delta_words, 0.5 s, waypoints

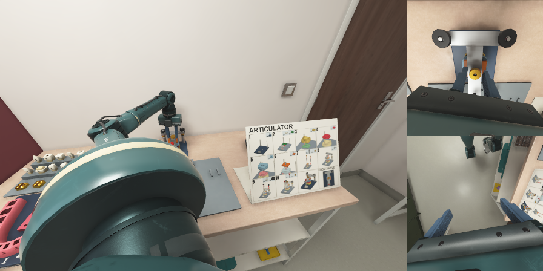R 386 140 -36, 0 100 0, -50 0 86, 110. L -169 397 629, 0 100 0, 100 0 -4, 34. Base. Head 60 32. Camera 512, 0 53 85, 100 0 0

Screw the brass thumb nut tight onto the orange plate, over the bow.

R right 0 tipaway 0 L left 2 down 4 ccw 50 B499500500 E499500
